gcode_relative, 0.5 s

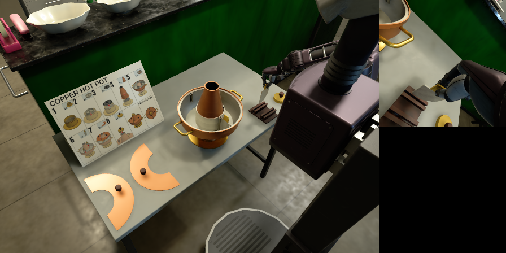R 409 -358 921, 0 0 -100, 100 -2 0, 0, tips 12 32 105, 19 42 105, 5 44 106, -8 33 49, -18 33 44. Base. Camera -87 514 1694, 51 -43 -75, -64 -77 0

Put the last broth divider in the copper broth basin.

G91 G1 X59.2 Y32.2 Z67.0 A0.1 B0.1 C20.3 S0.0
